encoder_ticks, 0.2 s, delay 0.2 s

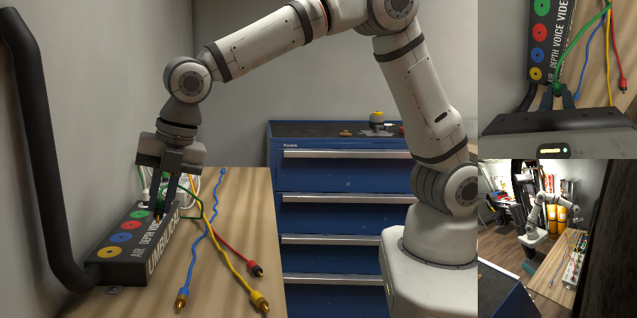R joints -30 24 91 -6 50 96, 591 287 138, 25 5 -97, -85 -46 -25, 15. Torso joints 420. Camera 297 844 379, 25 -94 -25, -97 -26 0
1706,2323,3087,1980,2622,3136,15,420

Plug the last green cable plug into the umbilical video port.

1714,2288,3127,1790,2582,3112,0,420
